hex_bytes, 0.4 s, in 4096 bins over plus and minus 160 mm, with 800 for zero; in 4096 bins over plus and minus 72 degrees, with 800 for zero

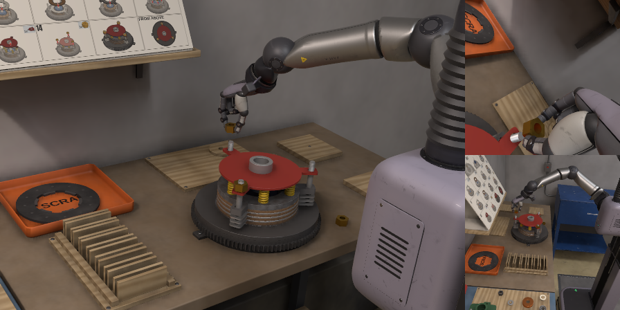R 38 499 1249, -1 100 0, -73 -1 69, 9, tips 12 25 104, 12 56 105, 6 37 53, -8 36 47. Base. Camera 676, 3 41 91, 100 -8 0

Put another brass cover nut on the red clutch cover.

7F480E88B7F57FF800FFF800800800800800800800800800800800800800800800
